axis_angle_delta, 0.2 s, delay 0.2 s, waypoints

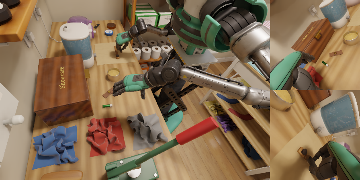R 354 -200 57, 2 -41 -91, 100 5 0, 5, tips 16 34 124, 15 62 126, 7 45 63, -11 43 56, -22 42 51. L 390 261 156, 8 -4 -100, -90 42 -9, 96, tips 15 12 123, 21 -106 124, 4 -106 125, -13 -107 122, -28 -104 102. Base. Camera 492 596 614, -21 -59 -78, -97 22 10

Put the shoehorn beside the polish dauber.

right position: -0.2 -0.1 -0.9; rotation: -0.05 0.38 0.92 0.2; gripper: 0.0; thumb: 0.0 0.9 -0.3; index: 0.2 -1.0 -0.3; middle: 0.0 0.0 0.0; ring: 0.1 0.0 0.0; little: 0.1 -0.1 0.1
left position: 0.0 0.1 0.0; rotation: 0.35 0.23 0.91 0.8; thumb: 0.0 0.0 0.0; middle: 0.0 0.0 0.0
base: 0.0 0.0 0.0
